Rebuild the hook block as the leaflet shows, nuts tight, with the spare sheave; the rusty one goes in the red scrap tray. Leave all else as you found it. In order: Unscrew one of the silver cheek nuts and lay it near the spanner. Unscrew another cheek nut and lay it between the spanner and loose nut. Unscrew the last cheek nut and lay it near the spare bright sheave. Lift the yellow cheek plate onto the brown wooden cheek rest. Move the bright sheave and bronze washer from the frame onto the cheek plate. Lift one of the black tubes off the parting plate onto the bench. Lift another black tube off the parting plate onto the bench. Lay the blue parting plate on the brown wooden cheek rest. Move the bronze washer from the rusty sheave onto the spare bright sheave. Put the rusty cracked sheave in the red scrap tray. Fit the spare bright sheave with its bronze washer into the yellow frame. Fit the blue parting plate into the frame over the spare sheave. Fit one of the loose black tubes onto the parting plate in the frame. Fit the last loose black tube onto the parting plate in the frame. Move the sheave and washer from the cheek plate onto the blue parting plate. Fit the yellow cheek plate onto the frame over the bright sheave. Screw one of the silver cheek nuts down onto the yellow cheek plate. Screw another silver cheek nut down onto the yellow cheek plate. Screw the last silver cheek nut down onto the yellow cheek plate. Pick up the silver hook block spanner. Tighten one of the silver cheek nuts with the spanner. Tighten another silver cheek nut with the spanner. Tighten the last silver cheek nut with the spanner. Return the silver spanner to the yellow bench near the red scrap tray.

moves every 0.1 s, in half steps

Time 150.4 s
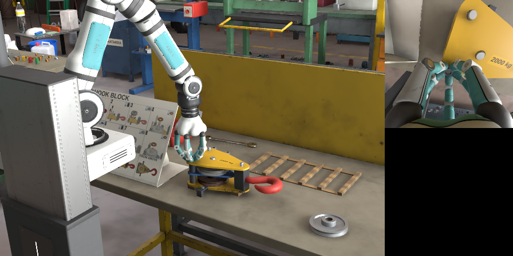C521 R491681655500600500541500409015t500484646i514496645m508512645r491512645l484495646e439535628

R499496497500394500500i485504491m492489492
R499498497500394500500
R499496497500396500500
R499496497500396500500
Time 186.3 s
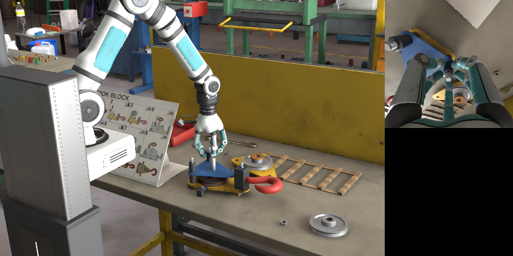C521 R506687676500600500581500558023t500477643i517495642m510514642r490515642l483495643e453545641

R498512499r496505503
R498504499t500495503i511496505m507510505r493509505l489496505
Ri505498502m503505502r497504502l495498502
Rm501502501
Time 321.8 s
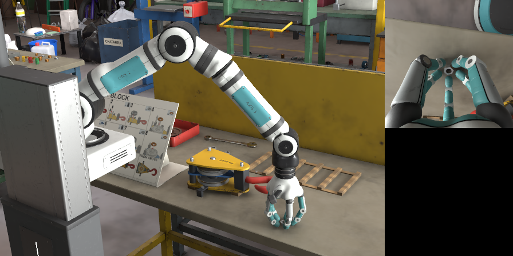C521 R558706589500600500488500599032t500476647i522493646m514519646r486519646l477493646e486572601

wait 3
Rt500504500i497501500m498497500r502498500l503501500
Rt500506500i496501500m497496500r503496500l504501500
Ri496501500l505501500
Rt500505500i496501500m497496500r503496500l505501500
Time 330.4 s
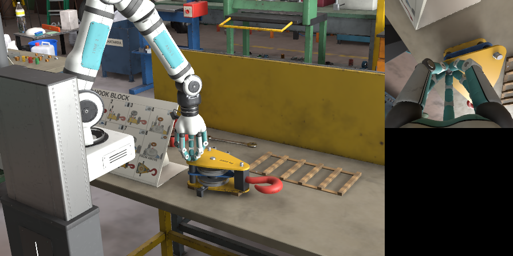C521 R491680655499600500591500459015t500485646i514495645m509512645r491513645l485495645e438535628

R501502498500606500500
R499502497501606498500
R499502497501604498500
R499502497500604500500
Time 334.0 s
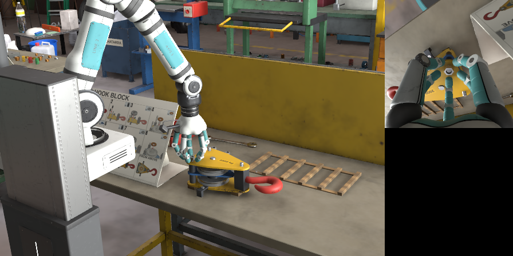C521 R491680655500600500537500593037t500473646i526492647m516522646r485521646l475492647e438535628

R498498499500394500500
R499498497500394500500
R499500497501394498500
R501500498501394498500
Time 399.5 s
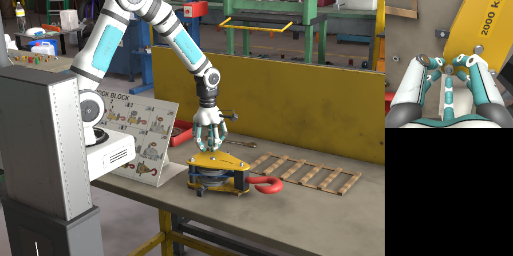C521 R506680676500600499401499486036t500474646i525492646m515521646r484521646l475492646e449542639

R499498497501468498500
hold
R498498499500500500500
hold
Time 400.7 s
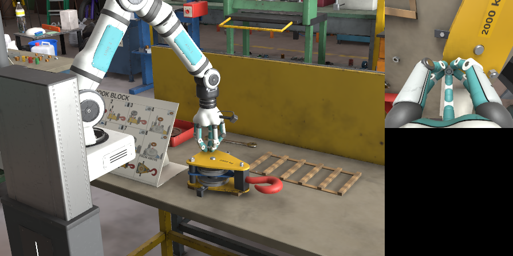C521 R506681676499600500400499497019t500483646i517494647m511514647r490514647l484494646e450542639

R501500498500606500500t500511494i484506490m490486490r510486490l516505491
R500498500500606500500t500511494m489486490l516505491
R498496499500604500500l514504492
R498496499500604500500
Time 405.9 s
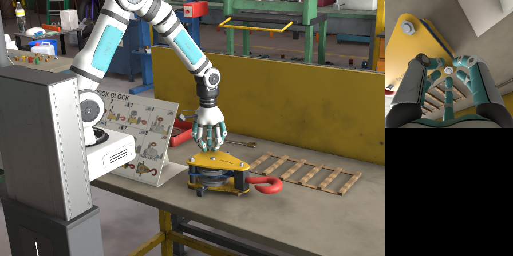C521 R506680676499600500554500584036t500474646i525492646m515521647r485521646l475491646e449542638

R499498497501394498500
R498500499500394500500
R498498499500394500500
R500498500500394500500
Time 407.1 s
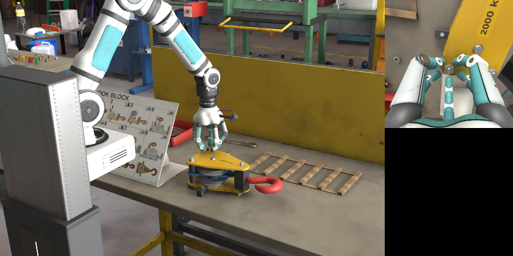C521 R506680677500600500402500479036t500474646i525492646m515521647r485521646l475491646e449542639

R499498497500464500500
hold
hold
R498500499m500499500
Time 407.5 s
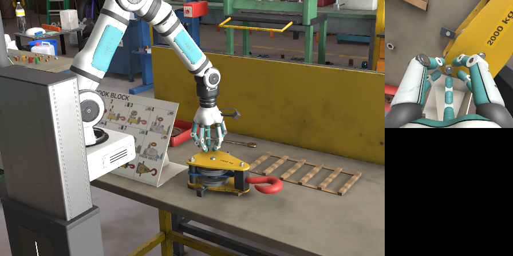C521 R506680676500600500407499464036t500474646i525492646m515521647r485521646l475491646e449542639

R498502499500502500500t500503500i497501500m498497500r502497500l503501500
R499504497500504500500t500507500i493502500m497496500r504494500l506502500
R499502497501510498500t500510500i490503500m497496500r506492500l509503500
R499502497501522498500t500505500i495501500m497496500r503496500l504502500
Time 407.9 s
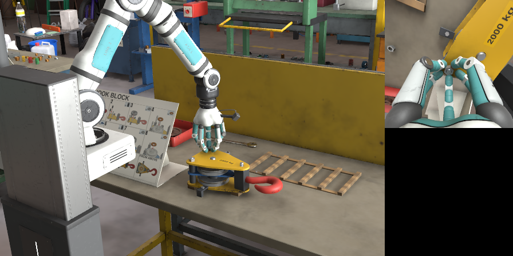C521 R506681676500600500406500467026t500480647i520494647m513518647r488517647l480493647e450542639

R498500499500554500500t500504500i495501500m497496500r503496500l505502500
R500500500500586500500t500502499i497501498m498497498r502497498l503501498
R500500500500602500500t500507497i491503495m494493495r506492495l509503495
R499500497500606500500t500511494i485505491m491488491r509487491l514505491
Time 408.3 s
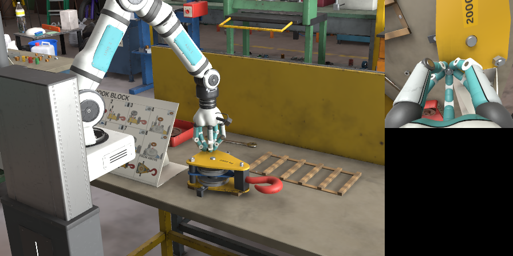C521 R506681676500600500405500531017t500484646i515494646m511514646r491514646l485495645e450542639

R499498497500606500500t500511494i484506490m490487491r510485490l515505492
R498496499500606500500i484507490m490487491
R498496499500606500500i485507491
R498496499500606500500m489488491r510487491l513504492
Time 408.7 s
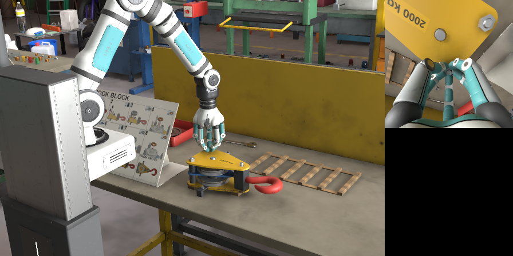C521 R506681676500600500455500589015t500485645i514494645m511513645r491513645l486496645e450542639

R498496499500606500500
R498496499500606500500i485508490
R498496499500606500500
R498496499500606500500
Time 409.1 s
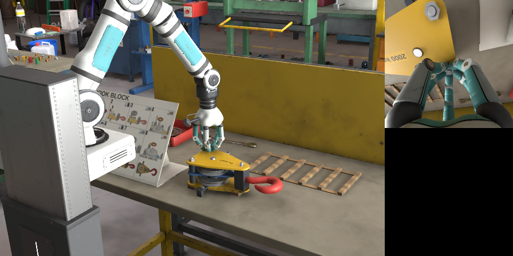C521 R506681676500600500532500595015t500485645i514494645m511513645r491513645l486496645e450542639

R498496499500606500500
R498496499502606501500
R498496499502606501500
R498496499500606500500
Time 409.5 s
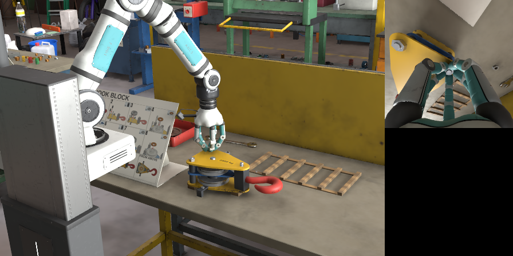C521 R506681676500600500590500544015t500485645i514494645m511513645r491513645l486496645e450542639

R500496500500604500500
R500496500500604500500i485509490m489489491l514503491
R500496500500606500500
R500496500500606500500
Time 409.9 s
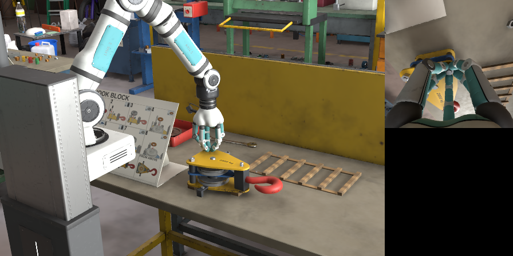C521 R506681676500600500595500468015t500485645i514494645m511513645r491513645l486496645e450543639

R500496500500606500500
R500496500500606500500i486509490r511488490
R500496500501606498500
R500496500501606498500
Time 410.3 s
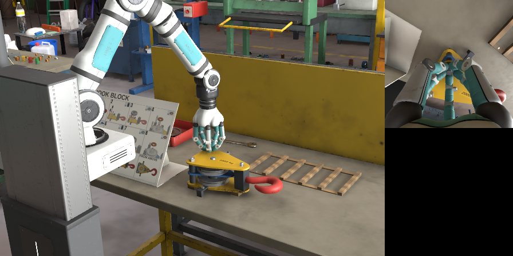C521 R506681676500600500545500411015t500485645i514494645m511513645r492513645l486496645e450543639

R500496500500606500500
R501496498500606500500
R501496498500606500500m488489491l514502492
R501496498501606498500
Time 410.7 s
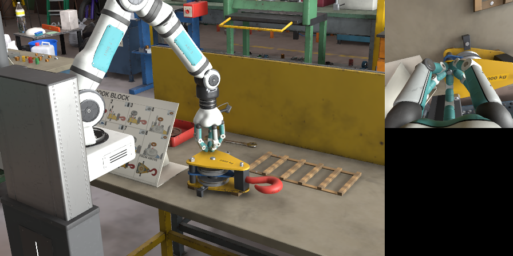C521 R506682677499600500469500405016t500486645i514493645m511513645r493514645l486497645e450543639

R501496498500606500500i486511490r510486490l514500492
R499496497500580500500
R499496497500538500500i487513490m486490491r507485490l514498492
Ri488515491r505484491
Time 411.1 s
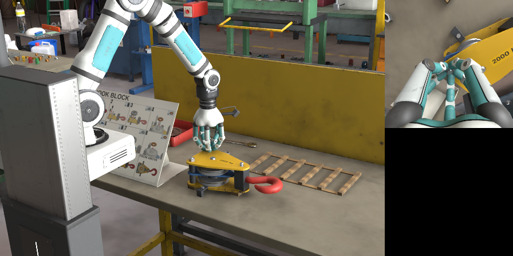C521 R506681677500600500430500429016t500485645i513492645m511513645r495515645l487498644e450543639

hold
Ri488516490l513497493
Rt500508495i489514491m489490492r505487492l511499494
R500494496t500503498i495505497m496496497r502494497l505499498
R500492496500498500500t500499500i500499500m501500500r500501500l499500500
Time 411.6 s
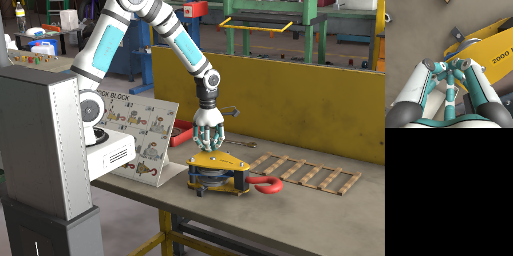C521 R506681677500600500430500429016t500485645i514492645m510514645r494515645l487497644e450543639

R500490496500490500500
R499488497500482500500i501500500m501500500r500501500
R499494497500454500500t500499500m501501500r500501500l499500500
R499498497500418500500t500496500i504500500m502503500r497502500l496498500
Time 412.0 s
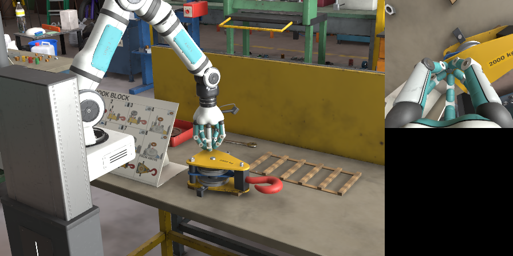C521 R506680676500600500444500417018t500484645i515491646m511514646r494516646l486497644e449542638

R499500497500398500500t500492501i508500501m504507501r493505501l491496502
R498500499500394500500t500491501i509500501m504507501r492505501l491496502
R498500499500394500500m503505501l493496502
R498498499502396501500i504500500r496502500
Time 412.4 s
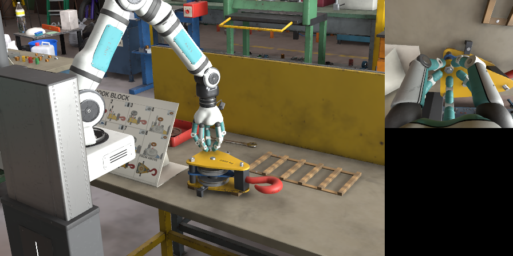C521 R506680676500600500517500402034t500475646i523491647m515521646r487521646l477493646e449542639

R499498497502396501500r498501500
R499498497500394500500
R499498497500394500500l499500500
R498498499500394500500
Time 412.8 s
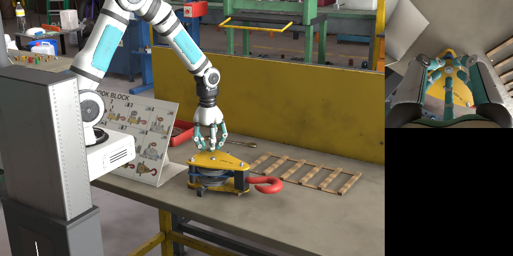C521 R506680676500600500582500442037t500474646i525491646m516521647r485521646l475492646e449542638

R501500498500394500500
R499500497500394500500
R499498497502396501500
R498498499502396501500
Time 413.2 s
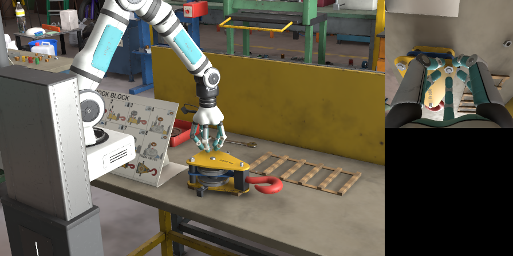C521 R506680676500600500599500517037t500474646i525491646m516521647r485521646l475492646e449542638

R500498500500394500500
R500498500500394500500
R499498497500394500500
R499500497500396500500
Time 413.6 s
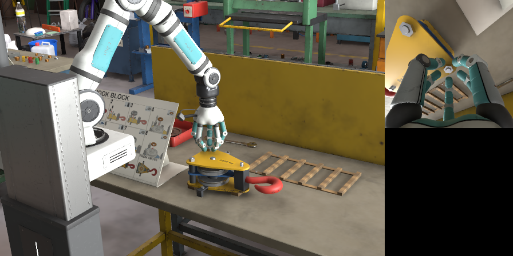C521 R506680677500600500565500576037t500474646i525491646m516521647r485521646l475492646e449542639

R499500497500396500500
R498498499500394500500
R498498499502394501500
R498498499502394501500
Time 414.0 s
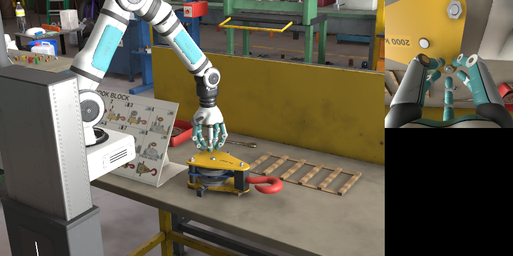C521 R506680677499600500483500599037t500474646i525491646m516521647r485521646l475492646e449542639

R499500497501394498500
R499498497501394498500
R499498497500396500500
R501498498500396500500
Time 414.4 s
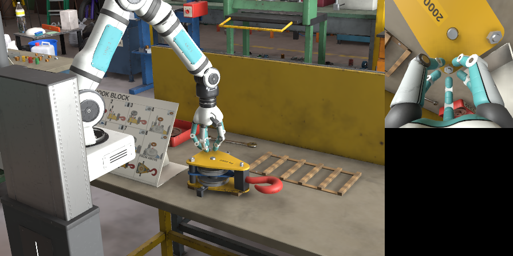C521 R506680676500600500418500558037t500474646i525491646m516521647r485521646l475492646e449542638

R500500500500394500500
R498498499500394500500
R498498499500394500500
R499498497500414500500
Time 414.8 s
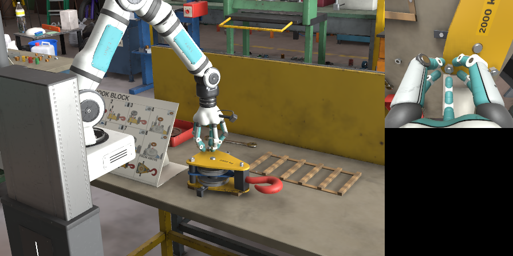C521 R506680677500600500402500482037t500474646i525491646m516521647r485521646l475492646e449542639

R499500497502456501500
hold
hold
R499498497501500498500
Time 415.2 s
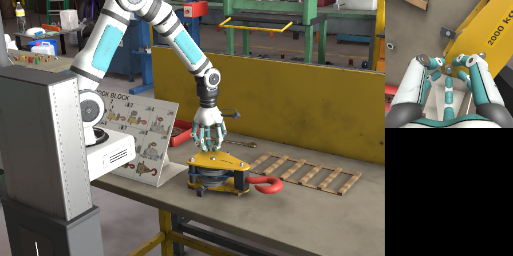C521 R506680676499600500407499464037t500474646i525491646m516521647r485521646l475492646e449542639

hold
hold
R500500500500502500500t500503500i498501500m498497500r501498500l503501500
R500502500500506500500t500506500i494503500m496495500r503495500l506502500
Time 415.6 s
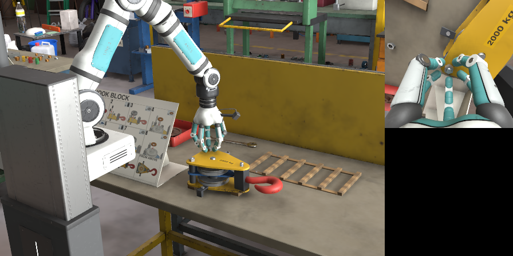C521 R506680676500600500407500464036t500474646i524491646m515521647r485521646l475492646e449542638

R498504499500512500500t500507500i491504500m496494500r505492500l509503500
R499502497500522500500i496502500r503496500l505501500
R499500497500554500500t500505500i495502500m497495500r503496500l505502500
R499500497500588500500t500502499i497501498m498497498r502497498l503501498
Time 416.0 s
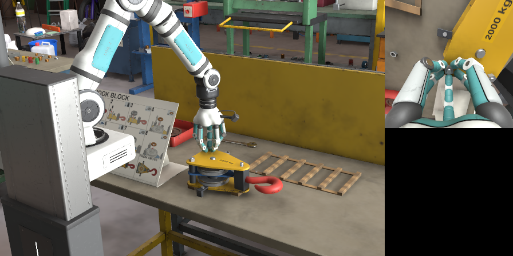C521 R506681676500600500401500485022t500482646i518494647m511515647r489515647l482494647e450542639

R498500499500604500500t500506497i491503495m494492495r506492495l509503495
R498498499500608500500t500509495i485505492m490488492r509488492l514504492
R498498499500608500500t500511494i483506490m490487491r509487491l516504491
R498498499500608500500t500509495i487506492m492491493r505489494l513501493
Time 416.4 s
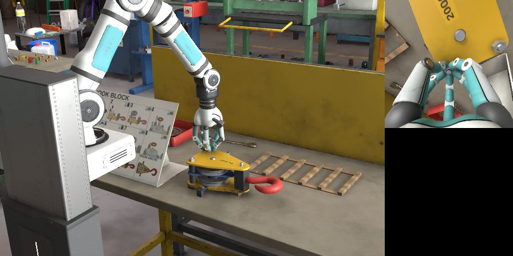C521 R506681676500600500420500559014t500484645i514493645m511510645r494513645l484499645e450542639

R501498498500608500500t500507496i492507495m492496496r501491496l512496495
R501498498500608500500i492510494m490498496r499489495l514493494
R501498498500608500500t500508495i492513493m487498495r497485494l516491493
R500500500500602500500t500509495i491513493m485497494r497482493l516496492
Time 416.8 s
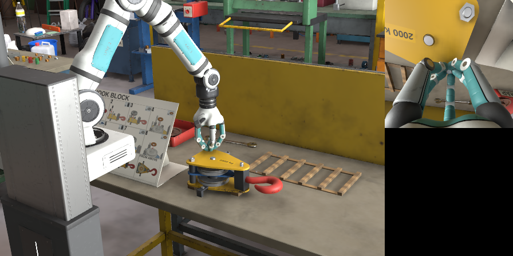C521 R506680676500600500486500599011t500487644i512493644m511508644r494511643l488495644e449542639

R500506500500566500500t500505498i492506495m491496495r504492496l508504495
Ri490504494m495493495r507494495l509505494
Rt500504498i489504494m494492494r508493494l511505493
Rt500505497i488504493m493491493r508492493l512505493
R501500498500500500500m493490493
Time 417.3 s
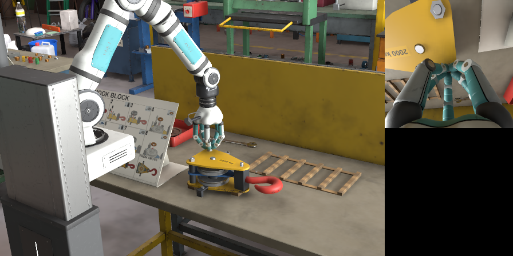C521 R506680677500600500515500599008t500488643i512496644m507510644r491509644l488495644e449542639

Rl512505492
hold
hold
R499498497500500500500
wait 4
R499502497t500503498i490504494m494493494r506494495l509504494
R499504497t500495501i500501499m500501499r501502499l500501498
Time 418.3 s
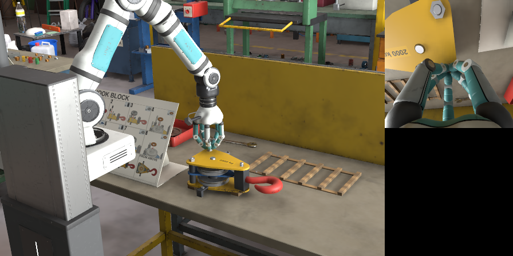C521 R506680677500600500516500599008t500488643i512496644m507510644r492509644l488495644e449542639

R498506496t500487503i510497502m506509502r495510502l490498502
Rt500486504i513496503m508511503r493512503l487497503
Rt500489503i515495504m509512504r491513504l485496504
Rt500495501i508498502m505506502r495506502l492498502
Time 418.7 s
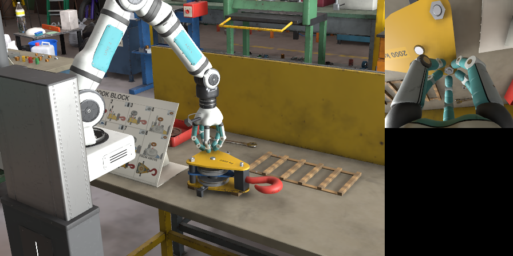C521 R506681676500600500516500599033t500475647i523492646m514519646r486519646l477493646e450542639

R498498499502498501500i503499501m502502501r498502501
Rl500500499
R501498498500500500500i499500500l501500500
hold
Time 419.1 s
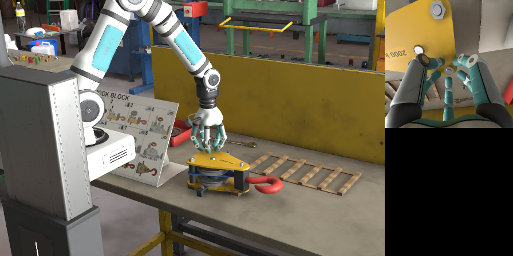C521 R506681676500600500515500599038t500473647i526492647m516522647r484522647l474492646e450542639

R498496499
hold
hold
hold
hold
